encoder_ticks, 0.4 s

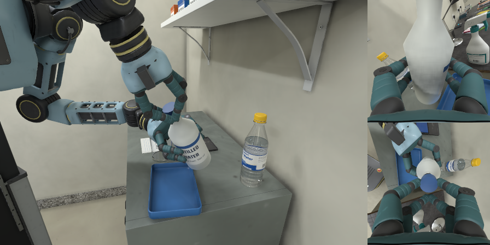R joints 99 -6 -99 80 -87 53 -133, 428 227 259, 14 48 -87, 73 54 42, 25, tips 19 -20 130, 19 21 131, -19 5 130, -19 -5 130. L joints -33 -11 25 125 79 -37 -17, 433 300 154, 98 -17 -15, -22 -84 -50, 58, tips 18 37 131, 19 -38 131, -19 -39 131, -19 38 131. Torso joints 863. Camera 640 -81 387, -47 80 -38, 86 51 0
3173,1976,923,2954,1064,2646,538,25,19,-20,130,19,21,131,-19,5,130,-19,-5,130,1675,1924,2331,3475,2947,1624,1854,58,18,37,131,19,-38,131,-19,-39,131,-19,38,131,863

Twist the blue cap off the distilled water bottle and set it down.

3185,2040,907,3070,1038,2609,935,10,19,6,118,20,-21,105,-19,-31,100,-19,31,100,1671,1956,2373,3473,2994,1599,1842,43,19,9,124,19,7,115,-19,6,115,-19,-7,114,863
